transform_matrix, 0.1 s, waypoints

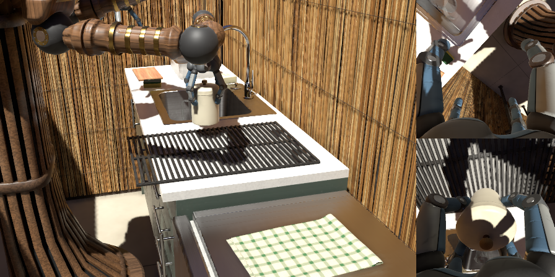R 583 -54 330, 0 1 -100, -62 79 0, 98, tips 0 -58 179, 59 0 179, 0 60 179, -59 0 178. L 309 535 497, 0 0 -100, 0 -100 0, 195, tips 0 110 179, 110 0 179, 0 -110 179, -110 0 179. Camera 216 -1690 841, 21 90 -38, 97 -23 -2
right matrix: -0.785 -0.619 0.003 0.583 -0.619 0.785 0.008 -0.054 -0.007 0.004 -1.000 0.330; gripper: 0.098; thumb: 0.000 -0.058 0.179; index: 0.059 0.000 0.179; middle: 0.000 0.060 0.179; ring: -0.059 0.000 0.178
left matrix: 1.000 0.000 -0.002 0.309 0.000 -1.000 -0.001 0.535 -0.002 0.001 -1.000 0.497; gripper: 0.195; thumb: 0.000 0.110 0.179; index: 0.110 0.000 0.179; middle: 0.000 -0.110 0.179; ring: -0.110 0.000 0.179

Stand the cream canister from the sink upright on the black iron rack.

right matrix: -0.786 -0.619 -0.002 0.571 -0.619 0.786 0.001 -0.101 0.001 0.002 -1.000 0.314; gripper: 0.083; thumb: 0.000 -0.042 0.175; index: 0.036 0.000 0.173; middle: 0.000 0.035 0.172; ring: -0.036 0.002 0.172
left matrix: 1.000 0.000 -0.001 0.309 0.000 -1.000 0.000 0.535 -0.001 0.000 -1.000 0.497
